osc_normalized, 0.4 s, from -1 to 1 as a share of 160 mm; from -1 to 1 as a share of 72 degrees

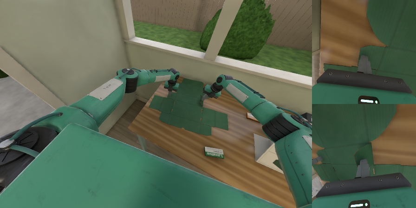R 757 -139 58, 0 29 -96, 2 -96 -29, 0. L 756 128 15, 0 1 -100, 1 -100 -1, 0. Base. Camera 123 25 686, 57 21 -79, 35 -94 0

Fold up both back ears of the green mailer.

[-0.005, 0.138, -0.218, 0.080, 0.002, 0.001, 1.00, 0.000, 0.000, 0.000, 0.000, 0.000, 0.000, 1.00, 0.000, 0.000, 0.000]
